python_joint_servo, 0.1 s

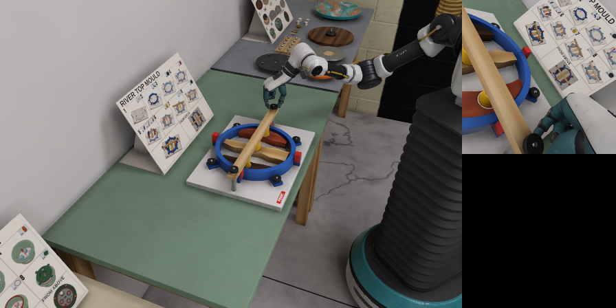R joints 21 39 97 26 -81 22, 519 -471 115, 0 0 -100, 94 -33 0, 14, tips 14 26 124, 16 64 126, 6 45 70, -10 41 62, -22 40 56. Torso joints 371. Base. Camera 1298 706 970, -35 -70 -61, -89 46 -1
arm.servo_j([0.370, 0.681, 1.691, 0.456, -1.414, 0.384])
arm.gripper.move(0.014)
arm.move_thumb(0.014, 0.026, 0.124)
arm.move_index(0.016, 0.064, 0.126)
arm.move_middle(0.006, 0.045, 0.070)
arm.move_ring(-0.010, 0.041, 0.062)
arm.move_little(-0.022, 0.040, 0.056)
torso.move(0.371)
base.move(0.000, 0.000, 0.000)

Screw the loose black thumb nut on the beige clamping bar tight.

arm.servo_j([0.371, 0.679, 1.692, 0.455, -1.417, 0.385])
arm.gripper.move(0.019)
arm.move_thumb(0.014, 0.022, 0.124)
arm.move_index(0.016, 0.068, 0.125)
arm.move_middle(0.006, 0.045, 0.069)
arm.move_little(-0.021, 0.040, 0.055)
